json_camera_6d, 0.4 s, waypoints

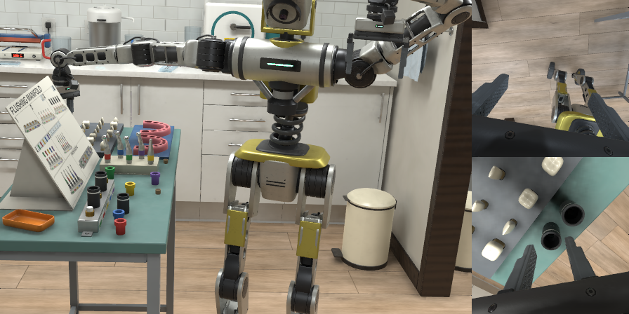R -597 -136 2145, -4 95 31, -58 23 -78, 40. L 329 -205 1464, -5 95 30, -96 -12 24, 110. Base. Camera 626, 5 -95 -30
{"right": {"position": [-0.597, -0.136, 2.145], "rotation": [0.813, 0.210, -0.543, -0.581, 0.226, -0.782], "gripper": 0.040}, "left": {"position": [0.329, -0.205, 1.464], "rotation": [-0.266, 0.282, -0.922, -0.963, -0.124, 0.240], "gripper": 0.110}, "base": [0.000, 0.000, 0.000]}

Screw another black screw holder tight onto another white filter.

{"right": {"position": [-0.598, -0.093, 2.157], "rotation": [0.813, 0.210, -0.543, -0.581, 0.225, -0.782], "gripper": 0.040}, "left": {"position": [0.329, -0.205, 1.464], "rotation": [-0.266, 0.282, -0.922, -0.963, -0.124, 0.240], "gripper": 0.110}, "base": [0.000, 0.000, 0.000]}
